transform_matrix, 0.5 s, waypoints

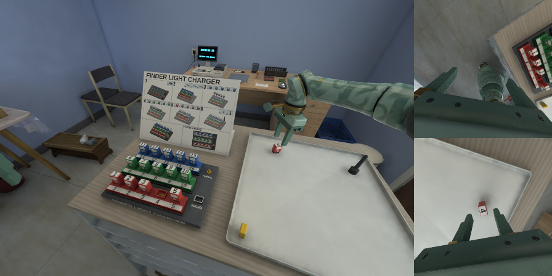R 617 -358 81, 1 1 -100, 100 4 1, 46. L 380 377 231, 0 0 -100, 34 -94 0, 110. Base. Head -7 39. Camera 174 -11 469, 77 -10 -62, -13 -99 0
right matrix: -0.038 0.999 0.010 0.617 0.999 0.038 0.012 -0.358 0.012 0.011 -1.000 0.081; gripper: 0.046
left matrix: 0.940 0.341 -0.004 0.380 0.341 -0.940 0.003 0.377 -0.003 -0.004 -1.000 0.231; gripper: 0.110
base: 0.000 0.000 0.000
head: -0.127 0.674

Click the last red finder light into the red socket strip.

right matrix: -0.038 0.999 0.010 0.618 0.999 0.038 0.012 -0.360 0.012 0.011 -1.000 0.037
head: -0.114 0.674
